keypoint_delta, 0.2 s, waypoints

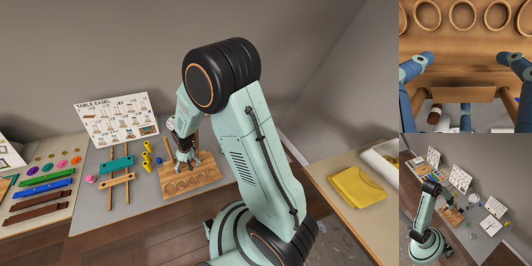R -71 687 315, -1 100 -4, -99 -1 16, 102, tips 0 -59 146, 51 29 147, -51 30 147. Base. Head -17 53. Camera 1562, 0 79 61, 100 0 0

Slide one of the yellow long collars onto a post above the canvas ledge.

R500479500479500503521500497t500510500i490494500m510494500 B500500500 E500500
